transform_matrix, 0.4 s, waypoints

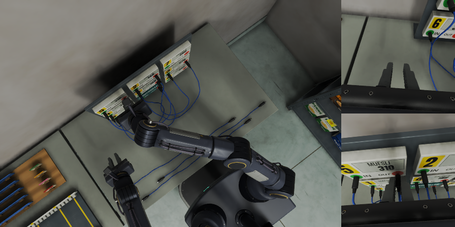R 674 107 276, 69 0 -72, 0 -100 0, 11. L 552 303 113, 71 0 -71, -1 -100 0, 22. Base. Camera 436 59 1260, 11 -6 -99, -60 -80 -2
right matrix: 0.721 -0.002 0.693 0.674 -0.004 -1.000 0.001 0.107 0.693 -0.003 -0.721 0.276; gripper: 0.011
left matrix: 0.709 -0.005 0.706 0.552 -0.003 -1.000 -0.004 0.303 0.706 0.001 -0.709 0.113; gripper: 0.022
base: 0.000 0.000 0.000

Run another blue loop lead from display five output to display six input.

right matrix: 0.711 -0.002 0.703 0.683 -0.005 -1.000 0.002 0.107 0.703 -0.004 -0.711 0.276; gripper: 0.000
left matrix: 0.710 -0.005 0.704 0.553 -0.003 -1.000 -0.004 0.303 0.704 0.001 -0.710 0.112
